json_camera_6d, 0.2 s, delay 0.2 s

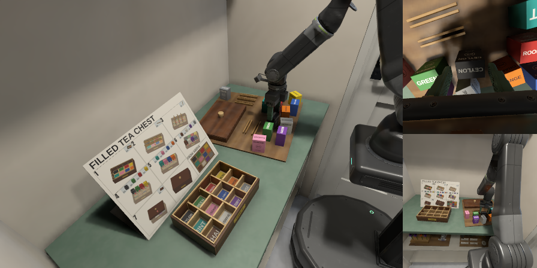R 316 -91 968, 11 76 64, 62 -55 56, 62. Base. Camera 667, -11 -76 -64
{"arm": {"position": [0.316, -0.091, 0.968], "rotation": [-0.779, -0.331, 0.532, 0.617, -0.555, 0.558], "gripper": 0.062}, "base": [0.000, 0.000, 0.000]}

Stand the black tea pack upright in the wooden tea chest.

{"arm": {"position": [0.317, -0.087, 0.971], "rotation": [-0.779, -0.333, 0.532, 0.618, -0.554, 0.558], "gripper": 0.062}, "base": [0.000, 0.000, 0.000]}
